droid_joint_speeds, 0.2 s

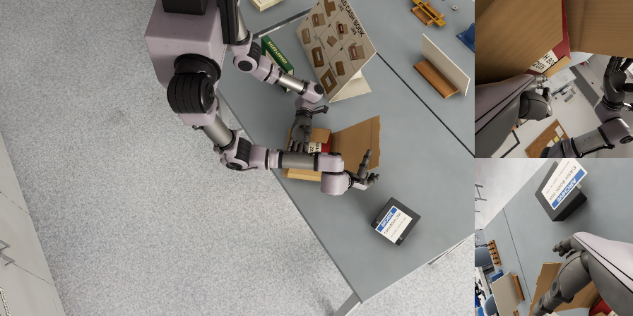R joints 12 -3 85 36 -59 94, 593 -110 169, 45 89 -9, 36 -27 -89, 96, tips 16 -12 123, 26 105 124, 5 106 125, -16 106 121, -40 102 103. L joints 7 -3 56 90 -91 64, 358 -24 123, -1 -76 65, 1 65 76, 39, tips 26 -84 91, 30 -138 103, 5 -137 117, -19 -136 106, -44 -122 85. Torso joints 614. Base. Camera 317 -881 1581, -12 46 -88, 99 17 -5

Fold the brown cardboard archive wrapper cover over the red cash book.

[-0.16, -0.02, 0.32, -0.04, -0.05, 0.02, 0.00, 0.000, 0.000, 0.000, 0.000, 0.000, 0.000, 0.000, 0.000, 0.000, 0.000, 0.000, 0.000, 0.000, 0.000, 0.000, 0.00, 0.00, 0.00, 0.00, 0.00, 0.00, 0.58, 0.000, 0.000, 0.000, 0.000, 0.000, 0.000, 0.000, 0.000, 0.000, 0.000, 0.000, 0.000, 0.000, 0.000, 0.000, 0.000, 0.000, 0.000, 0.00]
